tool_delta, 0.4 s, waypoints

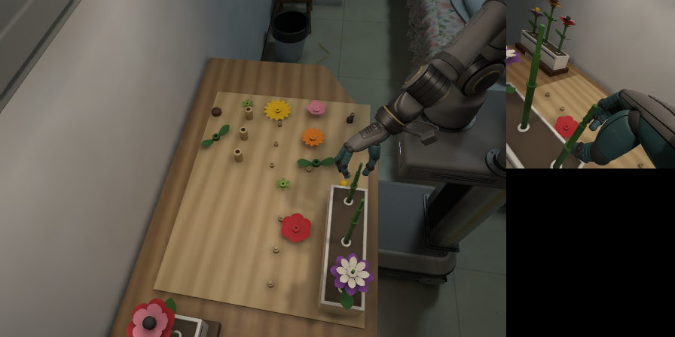R 173 669 401, -5 94 -35, -100 -7 -5, 28, tips 12 19 104, 18 60 105, 4 60 105. Base. Camera 878, -6 85 53, 100 7 0

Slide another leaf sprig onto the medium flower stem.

R496502455500500500500t500500500i500501500m500500500 B500500500
